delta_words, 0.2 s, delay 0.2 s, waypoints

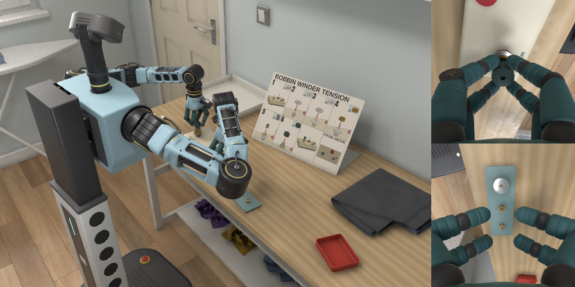R 6 882 1233, 5 100 5, 86 -7 50, 23, tips 19 -20 109, 19 20 109, -19 20 109, -19 -20 109. L -120 911 1511, 0 100 1, -68 0 -73, 7, tips 19 11 131, 19 -12 131, -19 -12 131, -19 12 131. Base. Camera 1032, -3 56 83, 100 5 0

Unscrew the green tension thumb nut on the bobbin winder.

R right 0 tipaway 0 close 1t500500500i500500500m500500500r500500500 L away 1 cw 62 close 1t500500500i500500500m500501500r500500500 B500500500
